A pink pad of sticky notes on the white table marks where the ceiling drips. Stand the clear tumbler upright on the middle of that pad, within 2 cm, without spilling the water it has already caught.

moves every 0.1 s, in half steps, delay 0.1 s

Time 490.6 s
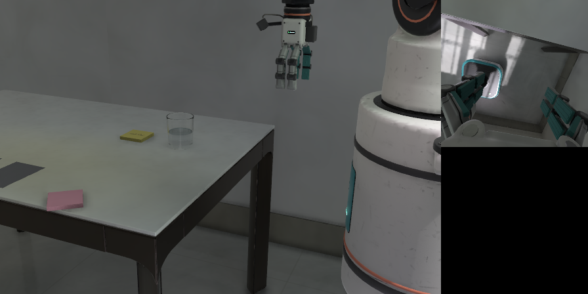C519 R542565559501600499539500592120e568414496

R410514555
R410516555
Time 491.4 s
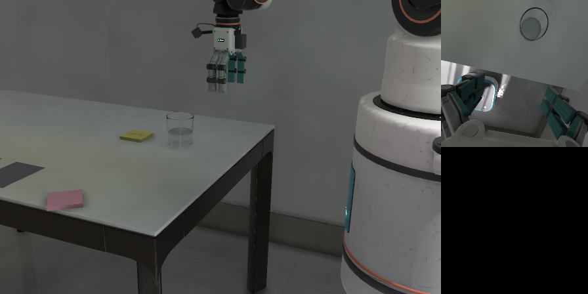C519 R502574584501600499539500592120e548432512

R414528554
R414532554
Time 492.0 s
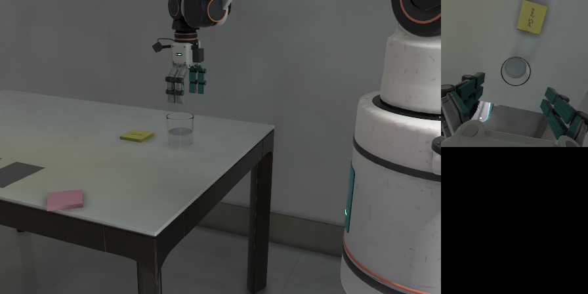C519 R474587600501600499539500592120e532456523

R492520506
hold
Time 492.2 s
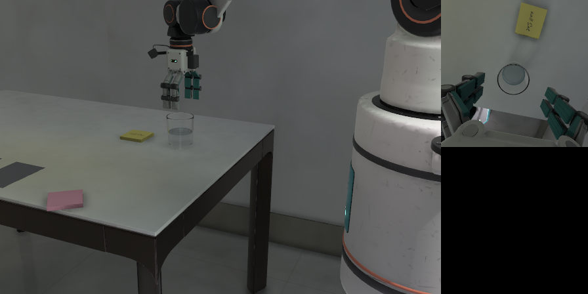C519 R472591602501600499539500592120e530461525

hold
hold
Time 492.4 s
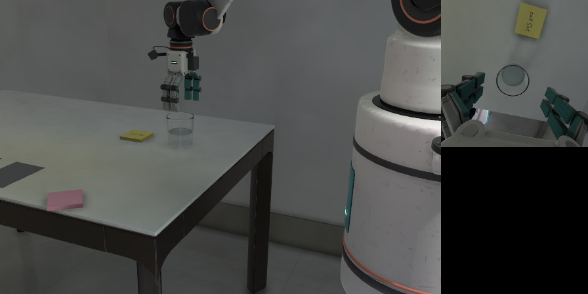C519 R472591602500600500539500592120e530462525

R500498498
hold
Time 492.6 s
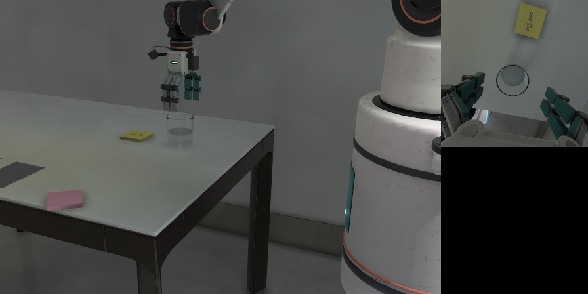C519 R472591602500600500539500592120e530462525

R501494496
hold
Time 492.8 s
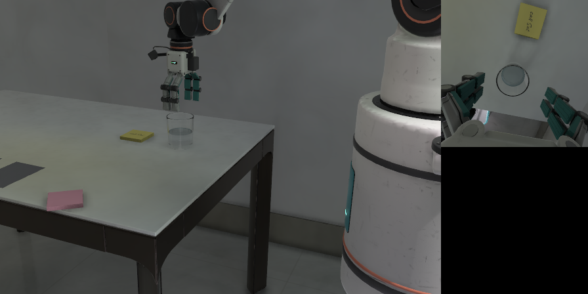C519 R472591602500600500539500592120e530462525

hold
hold
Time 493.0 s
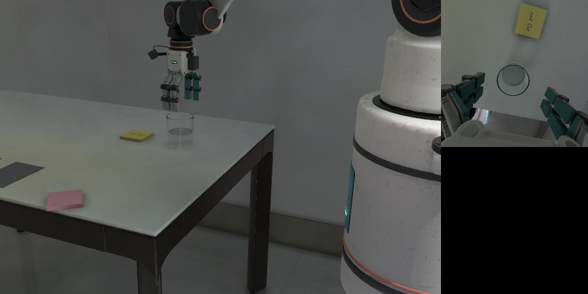C519 R472591602500600500539500592120e530461525

R499508498
R497524497
R495542495
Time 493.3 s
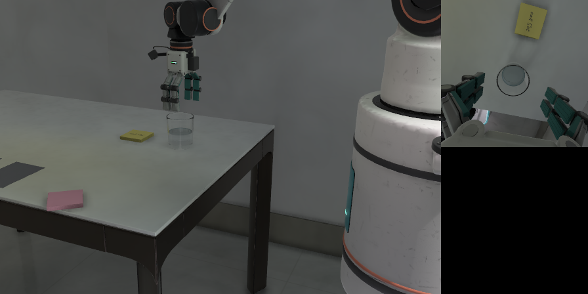C519 R472592602500600500539500592120e530462525

R495552495
R497550497
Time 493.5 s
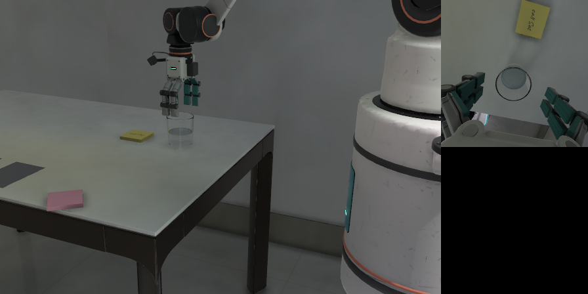C519 R471597601500600500539500592120e529466526

R499540498500500500485
R500526498
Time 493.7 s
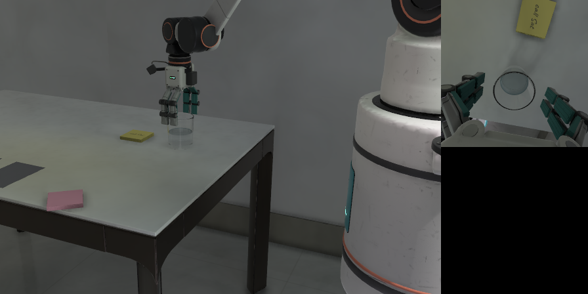C519 R471603601500600500539500592120e527470528

R500514498
hold
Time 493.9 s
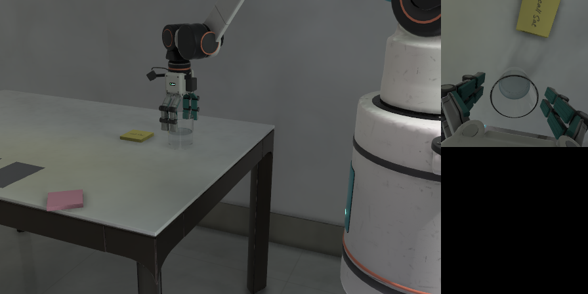C519 R471607601500600500539500592115e527473528

R500498498
R500496498502500500460
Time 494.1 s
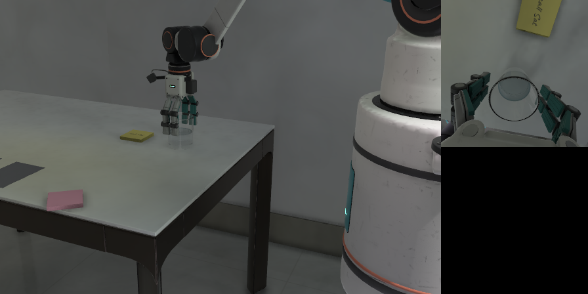C519 R471608601500600500539500592105e527474529

R500496498502500500460
R500496498500500500467
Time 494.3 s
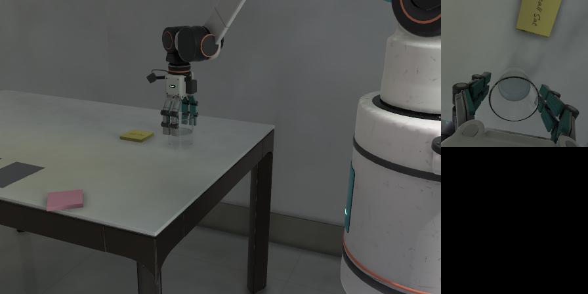C519 R471608601500600500539500592096e527474528

hold
R502496499
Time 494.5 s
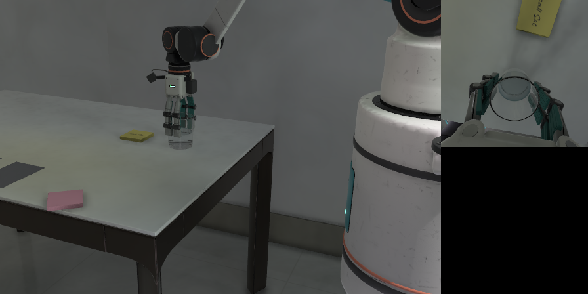C519 R471608601500600500539500592076e527474528

R502488499
R500478498
